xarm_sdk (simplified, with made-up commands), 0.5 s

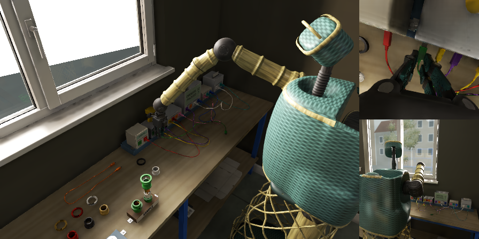R 823 146 91, 11 0 -99, 3 -100 1, 16. Camera -107 1064 1162, 51 -62 -59, -77 -64 1
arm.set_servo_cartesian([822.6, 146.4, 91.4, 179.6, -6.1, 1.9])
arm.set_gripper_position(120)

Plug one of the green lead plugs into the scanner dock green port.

arm.set_servo_cartesian([829.9, 146.6, 91.7, 179.7, -6.2, 1.9])
arm.set_gripper_position(2)
